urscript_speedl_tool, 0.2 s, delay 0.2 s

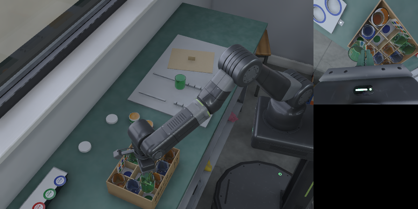R -56 1085 695, 0 100 0, -33 0 94, 4. Base. Camera 2066, -1 72 69, 100 1 0

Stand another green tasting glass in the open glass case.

speedl(in_tool([0.002, -0.002, 0.001, 0.02, 0.01, 0.00]), a=5)
rq_move(254)
set_base([0.000, 0.000, 0.00])
